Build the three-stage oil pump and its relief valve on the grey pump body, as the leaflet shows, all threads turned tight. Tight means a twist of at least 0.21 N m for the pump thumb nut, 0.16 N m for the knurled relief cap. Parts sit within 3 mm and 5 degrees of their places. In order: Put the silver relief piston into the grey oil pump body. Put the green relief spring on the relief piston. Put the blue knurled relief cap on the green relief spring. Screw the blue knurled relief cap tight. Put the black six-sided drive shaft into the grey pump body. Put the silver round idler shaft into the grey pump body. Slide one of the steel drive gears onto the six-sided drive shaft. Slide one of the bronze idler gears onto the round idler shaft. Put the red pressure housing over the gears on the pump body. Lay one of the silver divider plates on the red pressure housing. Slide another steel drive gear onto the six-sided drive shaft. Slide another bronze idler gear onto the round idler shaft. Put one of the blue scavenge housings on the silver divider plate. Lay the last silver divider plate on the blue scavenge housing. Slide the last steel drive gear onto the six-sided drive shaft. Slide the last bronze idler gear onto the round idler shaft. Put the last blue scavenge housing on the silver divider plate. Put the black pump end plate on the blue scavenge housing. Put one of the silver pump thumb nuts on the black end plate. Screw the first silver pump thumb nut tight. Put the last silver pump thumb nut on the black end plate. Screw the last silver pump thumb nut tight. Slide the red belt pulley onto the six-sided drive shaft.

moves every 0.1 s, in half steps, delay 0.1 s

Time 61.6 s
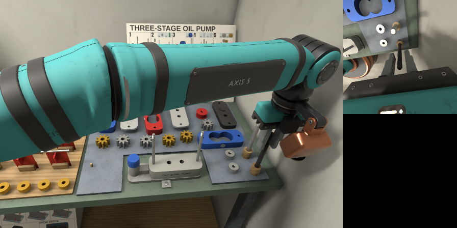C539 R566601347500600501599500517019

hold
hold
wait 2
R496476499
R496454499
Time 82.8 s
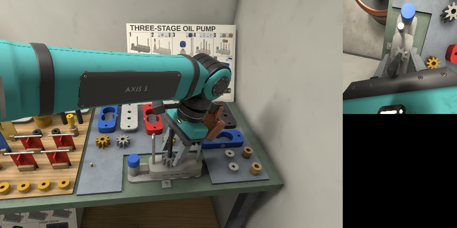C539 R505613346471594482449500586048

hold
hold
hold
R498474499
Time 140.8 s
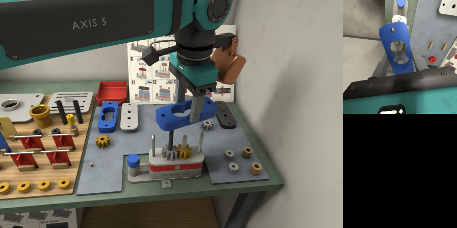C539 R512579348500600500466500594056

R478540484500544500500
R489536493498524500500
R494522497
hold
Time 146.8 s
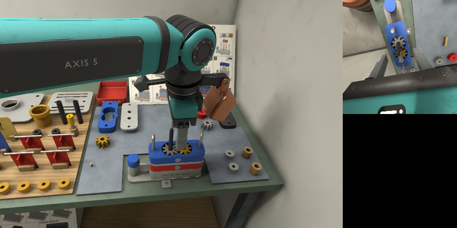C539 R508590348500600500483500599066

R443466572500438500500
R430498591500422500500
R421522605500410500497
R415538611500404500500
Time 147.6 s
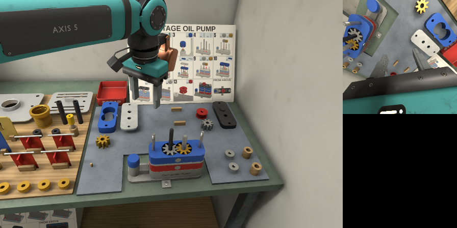C539 R484593381501600499408501539063

R431574589501422502500
R446580568502440502500
R462580547502458502500
R478568526502476502500
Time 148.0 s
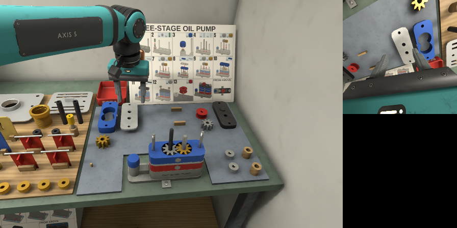C539 R472607396501600500400501495063

R491552511
R496530502
hold
hold
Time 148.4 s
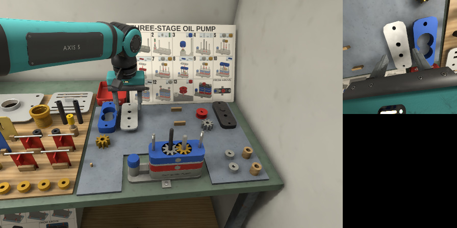C539 R470616399500600500401500488063

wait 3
R500498498
R502498498
hold
hold
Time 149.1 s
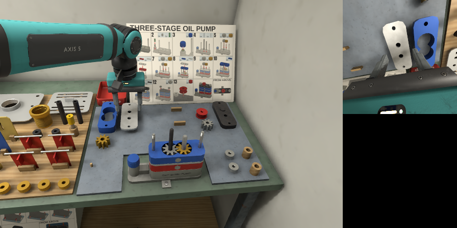C539 R470616399500600500401500488063

hold
R498512498
R498524498
R498530498
R500526498
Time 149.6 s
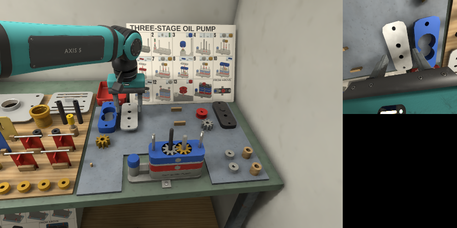C539 R470619399500600500401500488063

R500520498
R500516498
hold
hold
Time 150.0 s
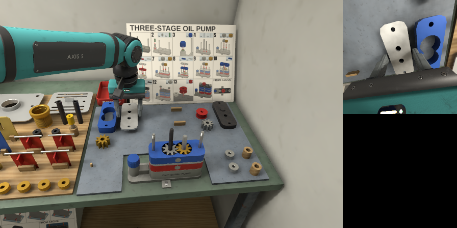C539 R470623399500600500401500488063

hold
R498498498500498500482
hold
hold
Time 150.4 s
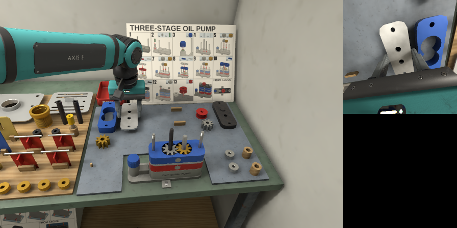C539 R470623399500600500401500487055

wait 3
R501480496500502500500
R503460492500504500500
R513432479500516500500
R524416465500530500500
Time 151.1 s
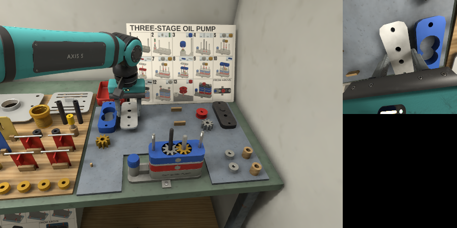C539 R471618398500600500400500490055

R544408442500548500500
R557412422500564500500
R569418406500578500500
R575426399500586498500
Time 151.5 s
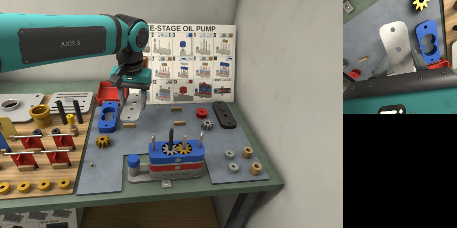C539 R479604388499600500402499520055

R579428394499590498500
R578432393499590498500
R578432392499590498500
R576434394499588498500
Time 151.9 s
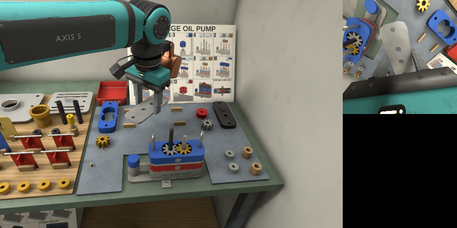C539 R492592370500600501427499568055

R573442401497582500500
R565456411497574500500
R554476427498562499500
R542496441498550499500
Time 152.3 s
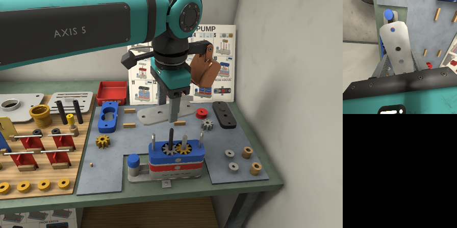C539 R505583353500600501468499595055

R525512461499532498500
R512522480498516500500
R503518492500506500500
R500508498500502500500
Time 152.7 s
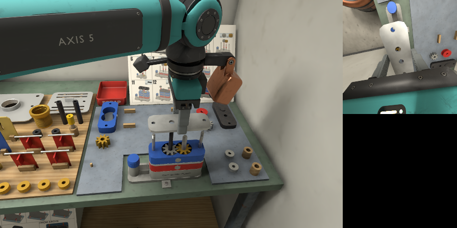C539 R510585347500600500487500599055

hold
hold
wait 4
R496496499
hold
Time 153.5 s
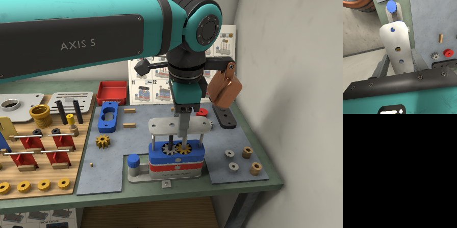C539 R510586347500600500487500599055

hold
hold
R498504500
R498512500
R498520500
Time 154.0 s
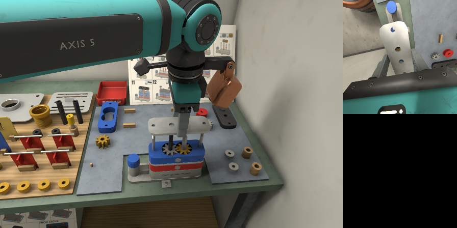C539 R509586347500600500487500599055

R498522498
R498522498
R498520498
R498514500
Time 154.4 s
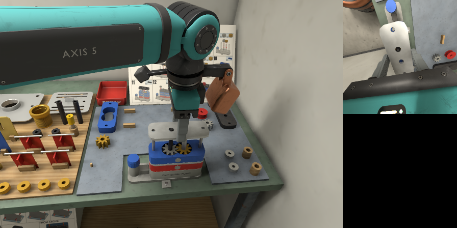C539 R509591347500600500487500599055

R498506500
hold
hold
R498510500
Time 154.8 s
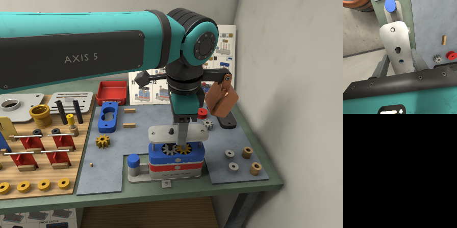C539 R509592347500600500487500599055

R498526500
R498546500
R500556498
R498556500
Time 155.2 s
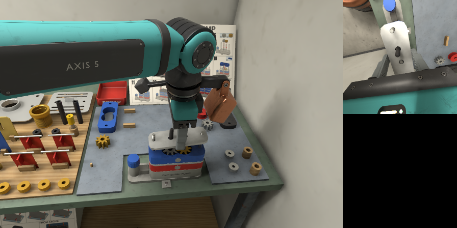C539 R510599347500600500487500599055

R498546500
R498524500
hold
hold
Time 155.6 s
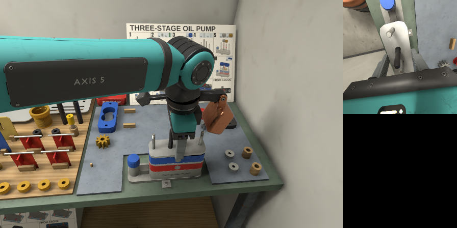C539 R510605347499600500487500599055

R498500500
hold
R498496500500500500500
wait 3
R498498500500500500511
hold
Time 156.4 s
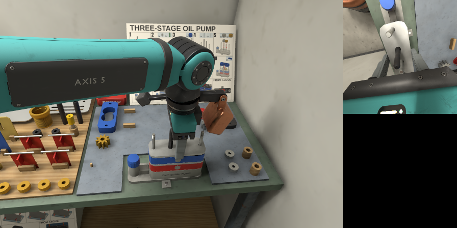C539 R510605347499600500487500599061

hold
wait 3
R500478500502500498500
R502456502
R506432513500502498500
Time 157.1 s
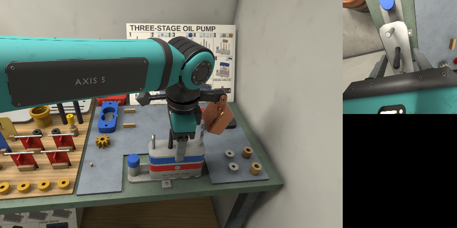C539 R510603347499600500487500599066

R515422526
R530432552500506500500
R546452574500508500495
R559484599500510500500
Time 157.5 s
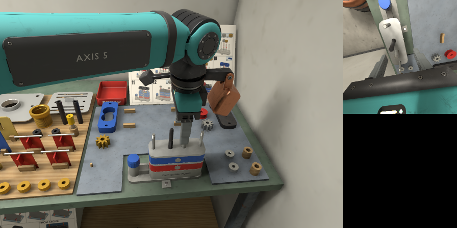C539 R513591353500600500490500599063

R569510615500512500494
R576530625500512500500
R576544627500512500500
R569558615500512500500
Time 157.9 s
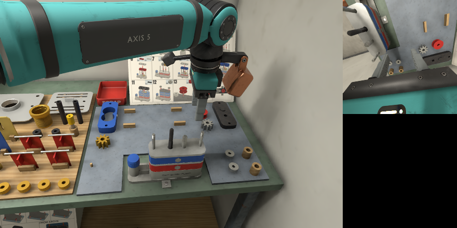C539 R526593373500600500497500600055

R558570599502512500500
R542582572
R529586548502506498500
R515574524
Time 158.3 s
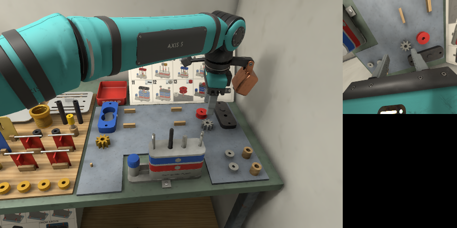C539 R537608391500600500503500600055

R506554510
R500528502
hold
hold
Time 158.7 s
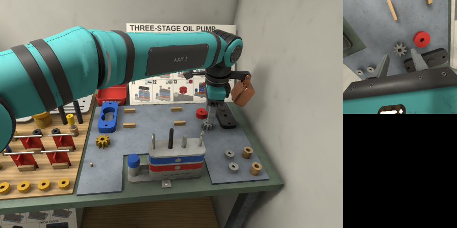C539 R538615392500600500504500600055

hold
R498506500
R498518500
R498530500
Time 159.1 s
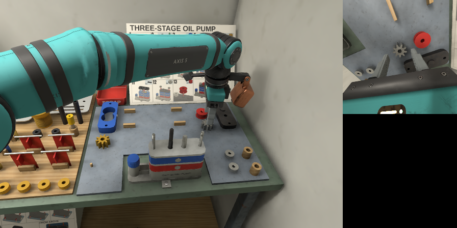C539 R538618392500600500504500600055

R500534498
R500530498
R498522498
hold
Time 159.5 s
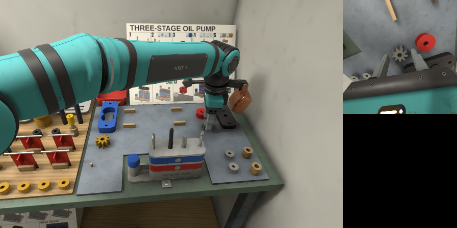C539 R538623392500600500504500600055

R498504498
hold
R500498498500500500476
hold
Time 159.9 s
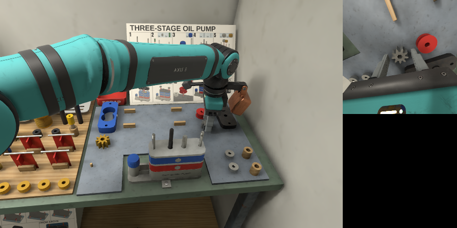C539 R538623392500600500504500600047

hold
R498498500
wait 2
R496478498
R494458492500498500500
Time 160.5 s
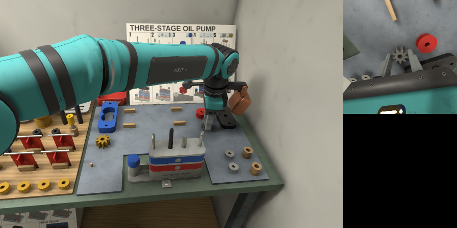C539 R538622392500600500504500600040

R481428473500494500500
R464408449500488500500
R448398427500484500500
R438400412500482500500
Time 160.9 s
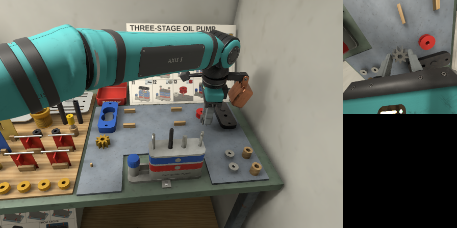C539 R532609385500600500498500600040

R432406404500480500500
R431410400500480500500
R428410400500478500500
R429412401500478500500
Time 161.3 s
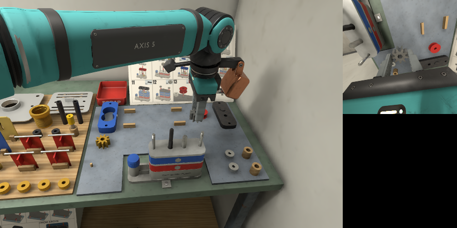C539 R521593368501600501485499599040

R431416403498480502500
R435426409498480502500
R444450420498484502500
R454474435500486500500
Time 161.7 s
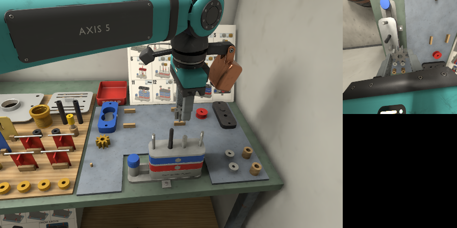C539 R509580352500600500473500596040

R470500458500492500500
R483516478
R492516491
R497508497
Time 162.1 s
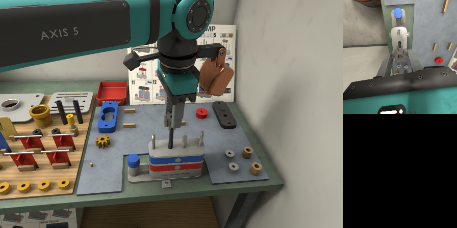C539 R505582346500600500470500595040

hold
hold
R498504499
R498514499
R498524499
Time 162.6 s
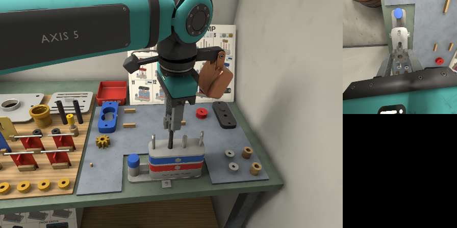C539 R505583346500600500470500595040

R497530497
R497538497
R498544499
R498540499
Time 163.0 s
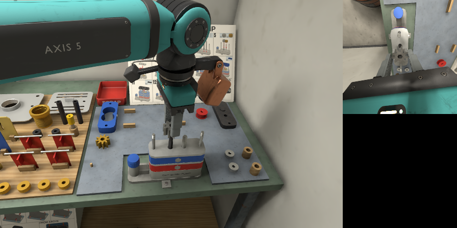C539 R505589346500600500470500595040

R498532499
R499526497
R498528499
R498528499
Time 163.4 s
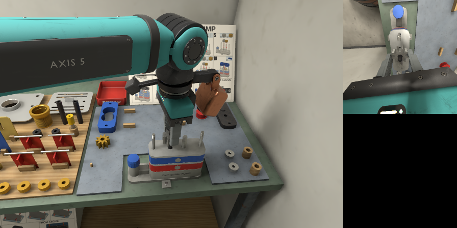C539 R505596346500600500470500595040

R498524499
R498514499
hold
hold
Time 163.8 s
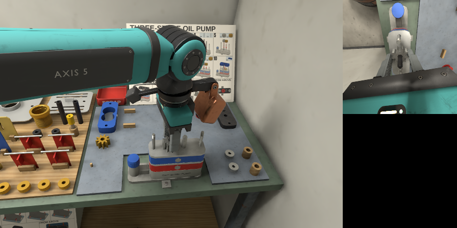C539 R505600346500600500470500595040

hold
R498498499500498500511
hold
hold
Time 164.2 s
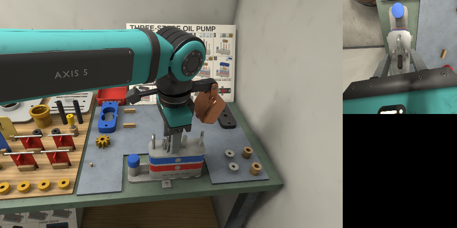C539 R505600346500600500469500595051

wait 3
R497480497
R487462496500502500500
R455456490
R418468486500504500500
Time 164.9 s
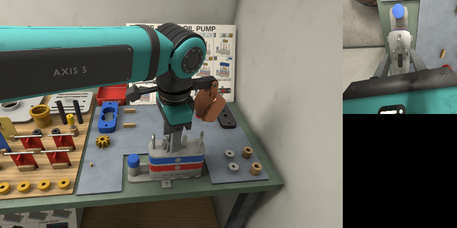C539 R504596346500600500470500595051

R379494491500504500500
R358518504500506500503
R351536528500506500500
R358544550500506500500
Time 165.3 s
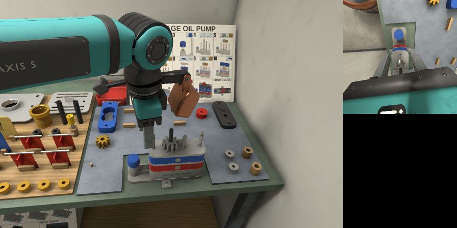C539 R480597346501600500473500596054

R373548576502506501500
R387552594501506502500
R411558595501506502500
R436562583
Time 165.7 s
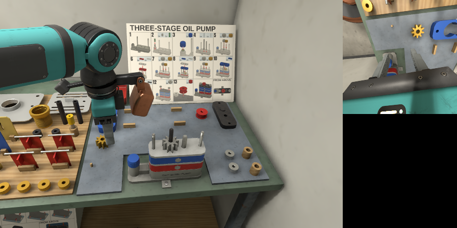C539 R460606361501600500476500597054

R462556555
R480544530502502500500
R493528511
hold
